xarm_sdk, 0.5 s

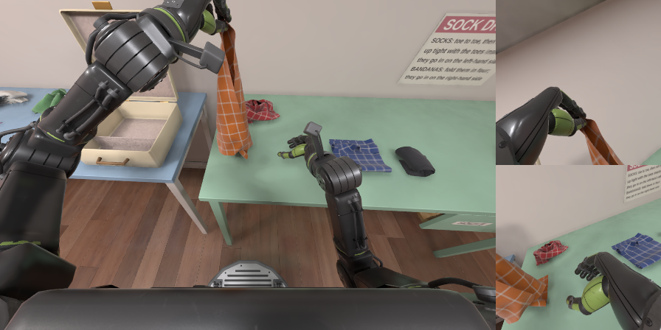R 466 -125 333, 50 58 -64, 76 -65 0, 45, tips 15 17 124, 21 77 125, 4 77 126, -12 77 121, -27 79 109. L 542 51 635, 82 -34 -46, -43 18 -89, 0, tips 16 -40 125, 22 -53 126, 7 -47 125, -13 -47 121, -28 -49 110. Base. Head 0 52. Camera 97 0 720, 61 0 -79, 0 -100 0
right.set_servo_cartesian([465.6, -125.3, 333.5, -180.0, -50.1, 49.5])
right.set_gripper_position(400)
right.move_thumb(14.9, 16.7, 124.3)
right.move_index(21.2, 77.0, 125.4)
right.move_middle(4.2, 76.6, 125.7)
right.move_ring(-12.2, 77.5, 121.3)
right.move_little(-27.4, 79.3, 109.4)
left.set_servo_cartesian([541.8, 51.5, 635.3, -117.6, 0.3, -112.5])
left.set_gripper_position(0)
left.move_thumb(16.4, -39.9, 125.1)
left.move_index(22.3, -53.0, 126.5)
left.move_middle(7.0, -47.1, 124.9)
left.move_ring(-12.8, -47.4, 121.2)
left.move_little(-28.1, -49.4, 109.5)
base.move(0.0, 0.0, 0.0)
head.move(0.0, 52.0)

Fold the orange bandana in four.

right.set_servo_cartesian([465.5, -125.3, 333.7, -180.0, -50.1, 49.5])
right.set_gripper_position(399)
right.move_thumb(15.1, 16.8, 124.3)
right.move_index(21.1, 77.1, 125.4)
right.move_middle(4.3, 76.7, 125.7)
right.move_ring(-12.1, 77.1, 121.1)
right.move_little(-27.3, 78.8, 109.4)
left.set_servo_cartesian([541.8, 51.6, 635.4, -117.6, 0.3, -112.5])
left.move_thumb(19.7, -76.3, 105.9)
left.move_index(18.9, -29.4, 115.0)
left.move_middle(4.9, -38.6, 120.3)
left.move_ring(-12.8, -47.7, 121.6)
left.move_little(-28.0, -49.8, 109.5)
base.move(-0.1, 0.1, 0.0)
